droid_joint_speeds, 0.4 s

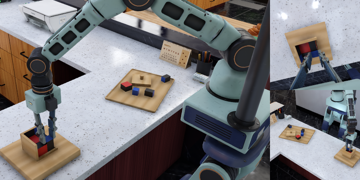R joints -45 58 0 76 0 46 45, 453 426 96, 0 0 -100, 1 -100 0, 27. Torso joints 411. Base. Camera -278 881 793, 53 -67 -52, -75 -65 7

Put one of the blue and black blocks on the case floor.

[0.00, 0.01, 0.00, 0.01, 0.00, -0.02, 0.00, 0.87, 0.000, 0.000, 0.000, 0.000]
